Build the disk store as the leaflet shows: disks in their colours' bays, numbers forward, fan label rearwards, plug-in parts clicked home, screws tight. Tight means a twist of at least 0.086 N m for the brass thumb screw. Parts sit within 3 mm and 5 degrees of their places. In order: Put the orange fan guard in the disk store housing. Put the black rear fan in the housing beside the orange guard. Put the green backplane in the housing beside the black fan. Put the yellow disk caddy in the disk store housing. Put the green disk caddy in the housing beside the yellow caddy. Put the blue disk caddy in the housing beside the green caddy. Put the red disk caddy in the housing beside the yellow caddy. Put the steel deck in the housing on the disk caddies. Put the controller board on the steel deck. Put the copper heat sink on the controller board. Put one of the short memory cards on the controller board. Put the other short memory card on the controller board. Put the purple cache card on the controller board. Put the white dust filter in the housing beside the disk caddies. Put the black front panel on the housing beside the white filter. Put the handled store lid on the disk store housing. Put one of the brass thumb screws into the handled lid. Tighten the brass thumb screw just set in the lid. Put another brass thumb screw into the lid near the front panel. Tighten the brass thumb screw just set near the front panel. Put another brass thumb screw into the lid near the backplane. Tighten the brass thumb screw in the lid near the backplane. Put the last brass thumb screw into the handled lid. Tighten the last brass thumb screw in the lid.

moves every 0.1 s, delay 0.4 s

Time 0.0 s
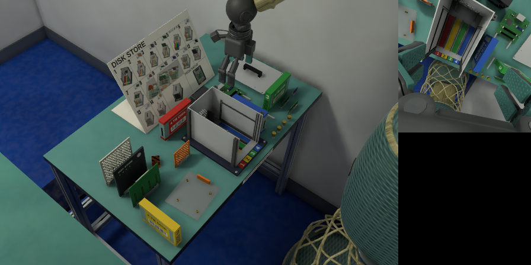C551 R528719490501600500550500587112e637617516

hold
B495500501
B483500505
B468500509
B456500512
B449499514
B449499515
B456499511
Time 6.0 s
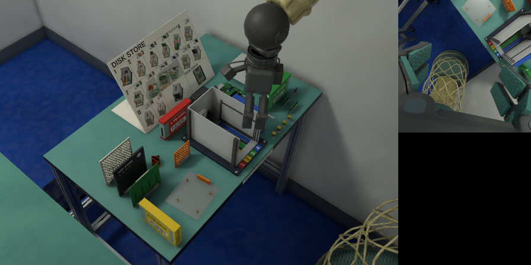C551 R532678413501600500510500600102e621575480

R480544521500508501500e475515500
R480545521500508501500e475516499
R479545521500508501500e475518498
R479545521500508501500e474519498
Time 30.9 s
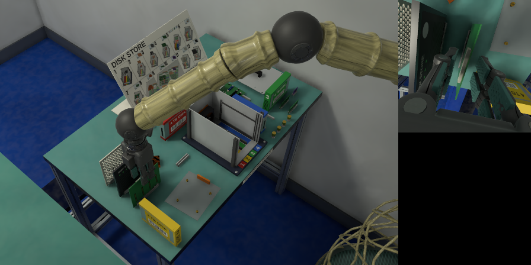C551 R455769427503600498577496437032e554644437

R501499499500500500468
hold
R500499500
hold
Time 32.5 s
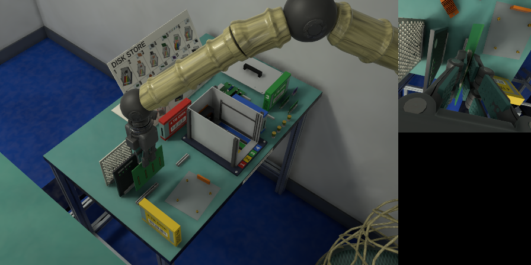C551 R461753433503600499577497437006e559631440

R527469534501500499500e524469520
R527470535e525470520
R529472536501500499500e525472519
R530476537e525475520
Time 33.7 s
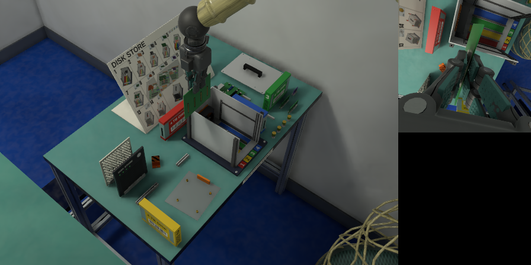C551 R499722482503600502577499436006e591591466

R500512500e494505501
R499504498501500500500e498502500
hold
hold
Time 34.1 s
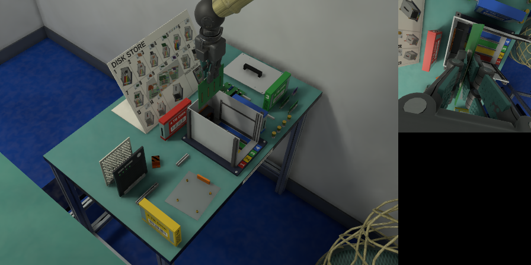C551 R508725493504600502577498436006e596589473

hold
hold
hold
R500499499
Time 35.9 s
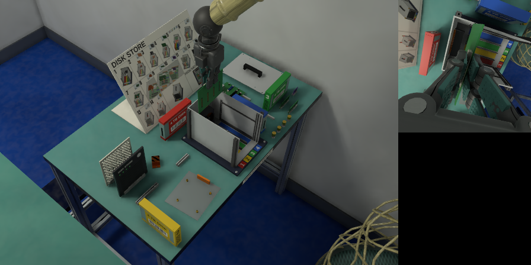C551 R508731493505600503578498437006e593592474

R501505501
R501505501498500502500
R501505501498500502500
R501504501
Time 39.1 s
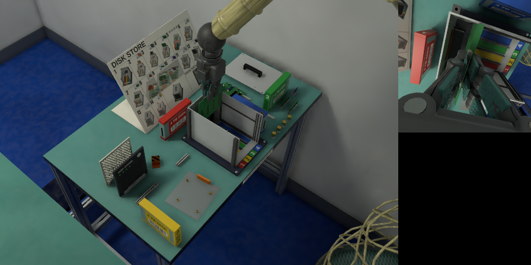C551 R509746494502600499578498437006e587599480

R501525500e488516503
R501519500500500500500e491513503
R501512499
R500505499
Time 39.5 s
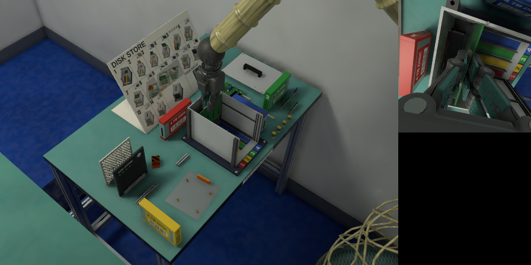C551 R509761494502600499578498437006e581606482

hold
hold
R500500500
hold
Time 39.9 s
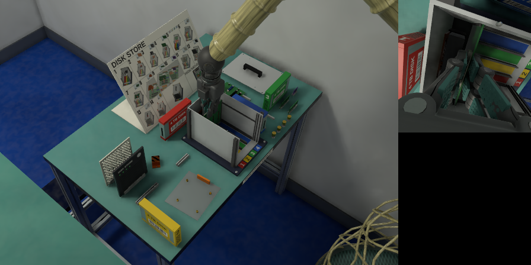C551 R509768494501600499578498437006e577612483

hold
hold
hold
hold
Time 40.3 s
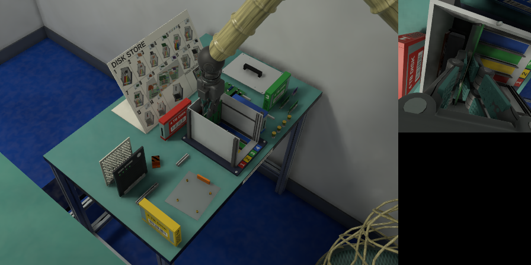C551 R509768494501600499578498437006e577612482

hold
hold
R500500500500500500514
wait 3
R500497499
R500490499
R501482499
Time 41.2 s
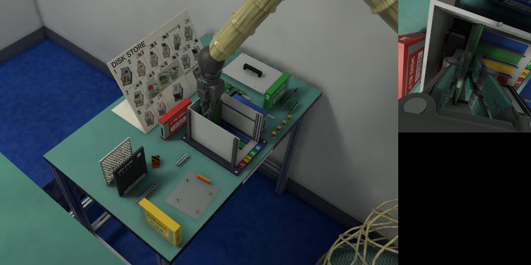C551 R509768494501600499578498437021e577612483

R501473499
R501467499
R500462499e518478497
R499464495500498500530e517480497
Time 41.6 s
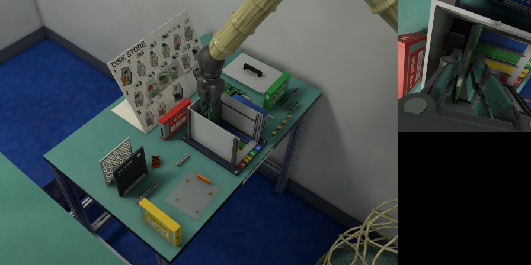C551 R509766494502600499578498437020e578611482

R494475478500491500500e509487491
R490488461500484499500e500495485
R486496452501481499500e494500482
R485499450501480500500
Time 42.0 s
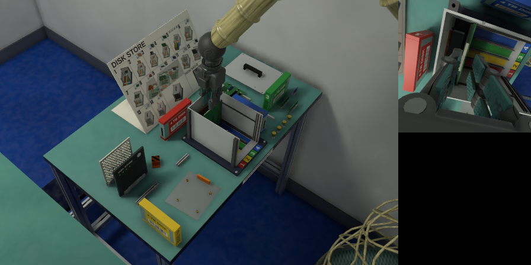C551 R509752494501600499578499437020e585602481

R487500450500479501500
R487502450499479500500
R486505451499480500500
R486509451500480501500e487511485
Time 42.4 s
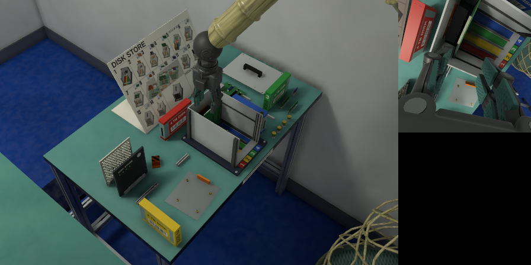C551 R505745480502600500589498454050e586599475

R487511452500480501500
R487511452500480500500
R487511452499481500500
R487513452499481501500e484517485
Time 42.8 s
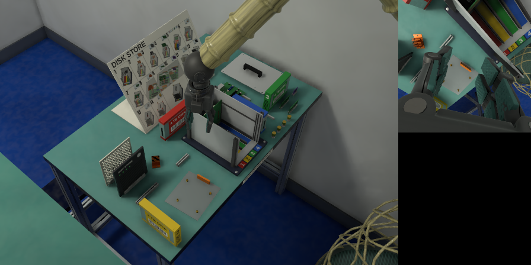C551 R499746458502600500599498484050e581601466

R487512452500480501500e485518485
R486511452500480501500
R487512452499480500500
R487512452499480500500
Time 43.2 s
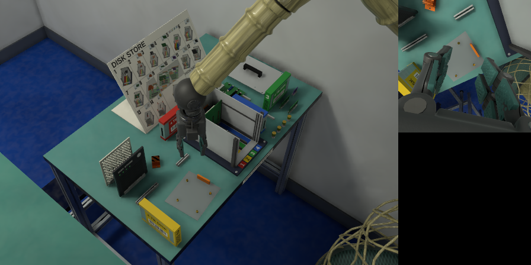C551 R493751437501600501599499514050e574608458

R487512452500480501500
R487512453500481501500e486523480
R488511455499482500500e486525484
R489510460499483500500e489522484
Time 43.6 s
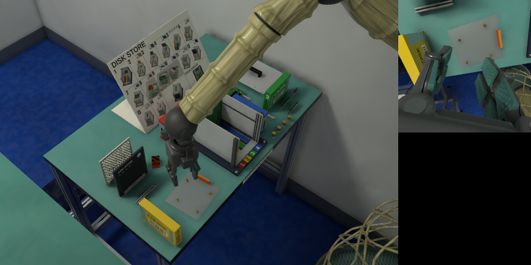C551 R487757416501600500590499543050e568616450

R492508470500487501500e492517487
R495505480500492501500e495511491
R498501491
hold
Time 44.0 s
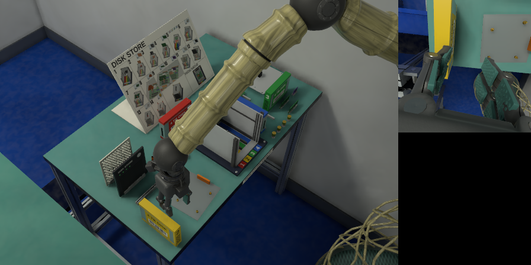C551 R481762395501600500574499568050e561626441

R500500501
R500500500
R500502500
R500510500
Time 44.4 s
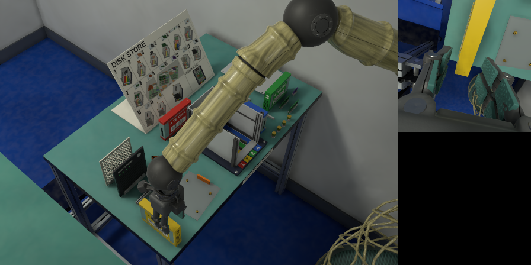C551 R479765386500600500564499577050e559632437

R501518501
R501523501
R501524501
R501522501
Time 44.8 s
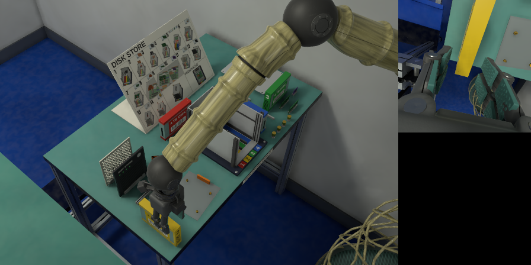C551 R479765386500600500564500577050e559632437

R500517500
R500509500
hold
hold
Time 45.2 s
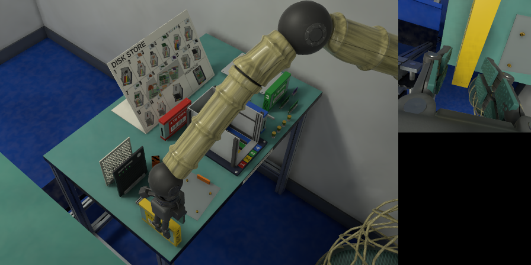C551 R479774386500600500564500577050e556637435

R501499500500500500460
R501499500500500500460
R500500500500500500460
R500500500500500500473
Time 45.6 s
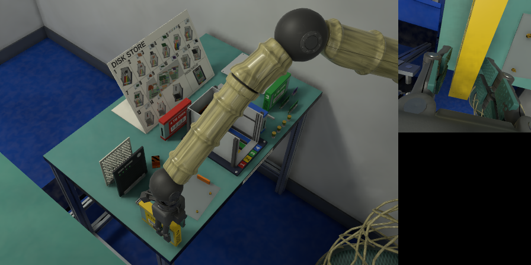C551 R479779387500600500564500577050e555640434

hold
hold
hold
hold
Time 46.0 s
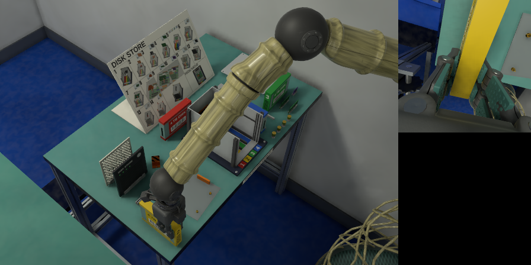C551 R479779387500600500564500577026e555640434

hold
R500498500
R500490500
R502480501e505486507
R511470508
R523465516
R531466523
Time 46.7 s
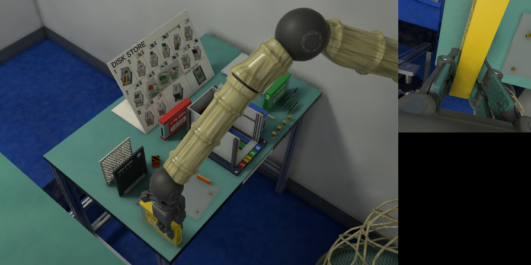C551 R479779387500600500564500577026e555640434

R536471526
R538474527e523462521
R538474528501499500500
R538474528
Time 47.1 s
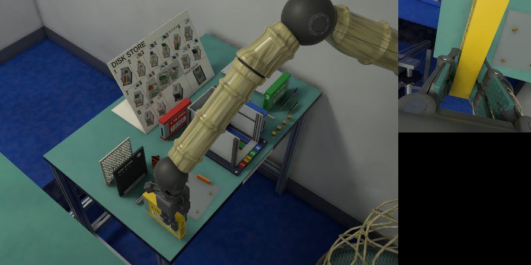C551 R484768390500600499564500577026e560630439

R539474528
R539474527501500499500
R538474527
R538474528e532470520
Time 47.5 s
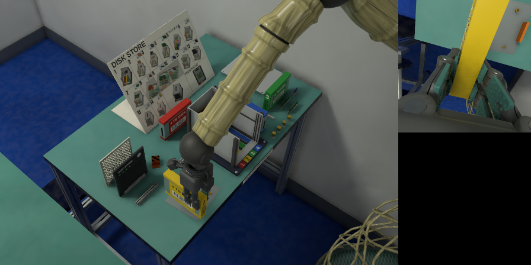C551 R500757402500600499564500577026e570613449

R538474528e534471521
R538474527e535472521
R539474527e537474520
R539476528e538476520
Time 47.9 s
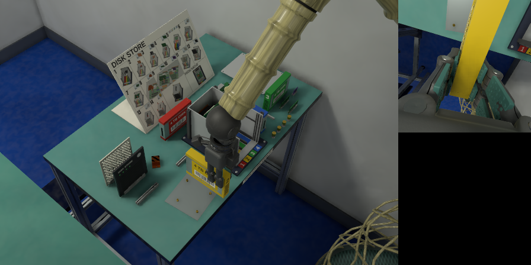C551 R517747413501600499564500577026e582598458

R540479529502500500500e539478520
R541486530
R541494529
R536508526501499500500
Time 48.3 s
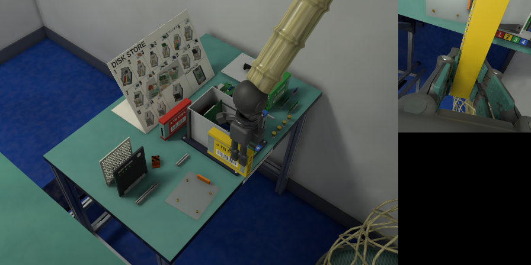C551 R533737425501600499564500577026e598586468

R529522521
R518537514e480509489
R510545508e466517479
R506547504e461520472
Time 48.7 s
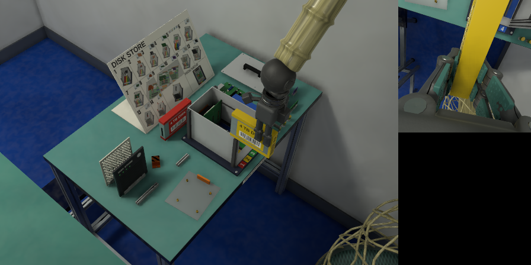C551 R551731438501600500564499577026e613578477

R503545503
R502542502
R500538501
R499529500
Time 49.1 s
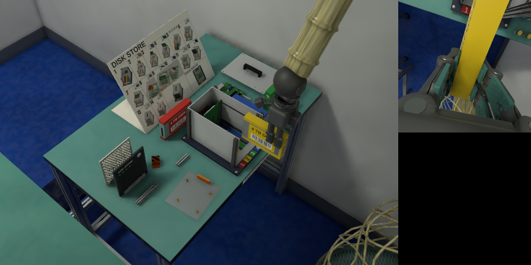C551 R560746445502600500563499578026e606582475

R499519500
R500508500
hold
hold
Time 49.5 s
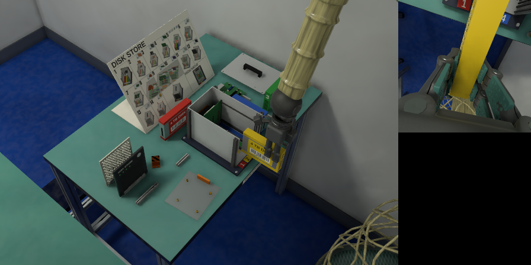C551 R561766446502600500563499578026e589593464

hold
hold
R498502504501500501500
R494506509501500502500
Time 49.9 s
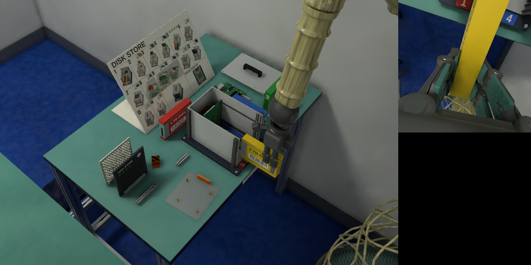C551 R561772446502600500563498578026e584597459

R490504511
R487500511501500501500
R483498514
R478498518e501507529
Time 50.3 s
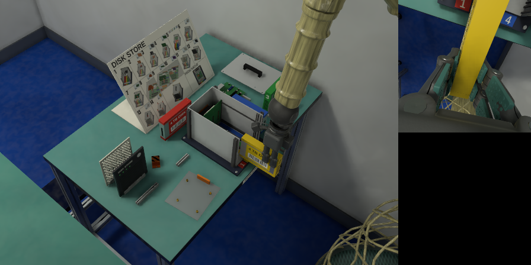C551 R560773447501600501563498578026e583597459

R474498521e502508534
R473498523e501509529
R474497522e501509525
R474497521e501509522
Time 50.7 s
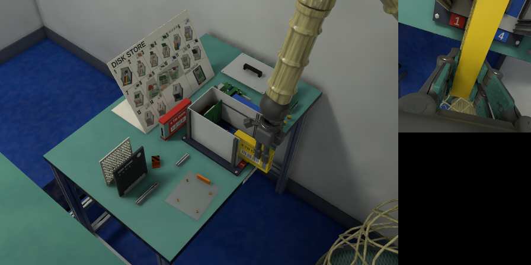C551 R553774453501600501563498578026e582600465

R473497521e501510519
R474497521e501510518
R479498518e500509514
R485499512e498507508
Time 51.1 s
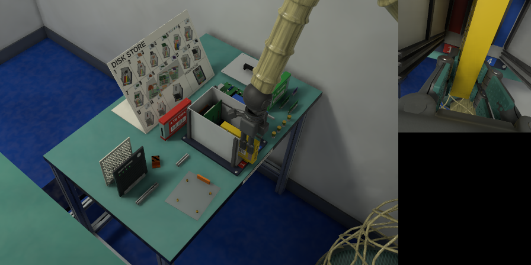C551 R542774463501600501563499578026e583605482

R492499506e498503500
Re499500496
R499497500501500501500
hold
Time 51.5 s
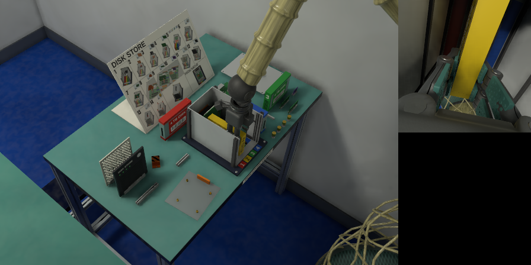C551 R531775471501600500563499578026e583610492

R500498500
hold
hold
hold
